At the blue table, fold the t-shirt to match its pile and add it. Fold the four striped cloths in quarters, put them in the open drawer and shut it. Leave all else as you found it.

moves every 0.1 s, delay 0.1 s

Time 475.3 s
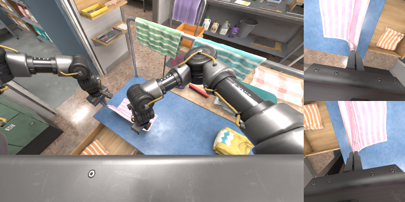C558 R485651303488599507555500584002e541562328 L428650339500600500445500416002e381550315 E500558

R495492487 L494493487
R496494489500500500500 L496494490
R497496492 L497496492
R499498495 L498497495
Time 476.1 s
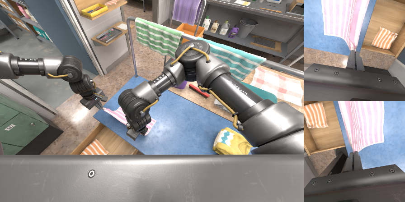C558 R482647296488599508554500584002e534557326 L425647332500600500445500416002e376548311 E500558

hold
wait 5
R500503500 L501503500e504499503
R500506500 L501507500
R501509500 L502509501
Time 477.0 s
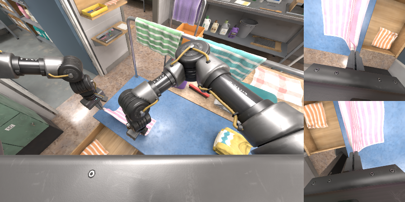C558 R482648296488599508555500584002e534557326 L425647332500600500445500416002e377547312 E500558

R501509501 L502510501
R501511502 L502511501
R502512502 L503512502
R503513502 L504513503
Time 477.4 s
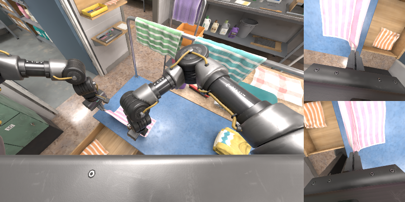C558 R483652297488599508555500584002e535560326 L426652333500600500445500416002e378549313 E500558

R503513503 L504514503
R503513504 L504514504500500501500
R504514504499501501500 L505514505499500501500
R505515505497501502500 L506514507498500501500
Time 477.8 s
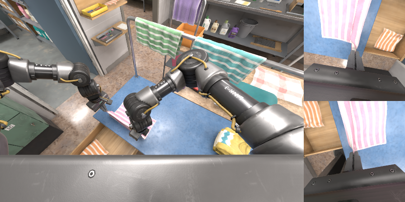C558 R484657298488599507555500584002e537565326 L427657334499600500445499416002e381554314 E500558

R506514508496500503500 L507514508498500502500
R508514509495500504500 L508514510498500502500
R509514511495500504500 L509514511497500502500
R510514512494500504500e528508503 L510514512497500502500
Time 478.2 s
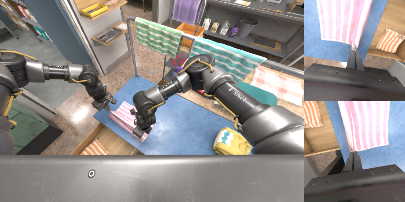C558 R486663301484599502555507583002e545570327 L430663338497600496445495417002e387558318 E500558

R510514512494500504500 L510514513497500502500
R509514513494500504500 L509514513497500502500
R509515513494500504500 L509515513496500503500
R509514512494500505500 L509514513496500503500
